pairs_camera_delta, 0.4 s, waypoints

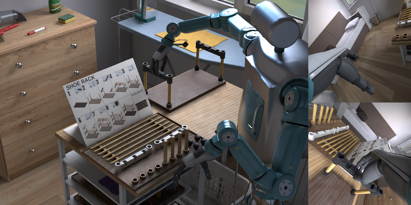R 27 -154 2488, -3 85 52, -72 35 -60, 15, tips 14 32 124, 23 61 125, 6 61 126. L 135 267 1727, 0 85 52, 98 -9 15, 96, tips 15 12 123, 21 -106 124, 4 -106 125. Base. Camera 1362, 0 -85 -52

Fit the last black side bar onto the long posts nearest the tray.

R: position x=+0 y=-1 z=-1 rotation rx=+0.0 ry=-0.1 rz=+0.0 grip=+5 thumb thumb_x=+0 thumb_y=-3 thumb_z=+0 index index_x=+0 index_y=+3 index_z=+0 middle middle_x=+0 middle_y=+3 middle_z=+0 | L: position x=+0 y=+0 z=+0 | base forward=+0 left=+0 turn_left=+0.0
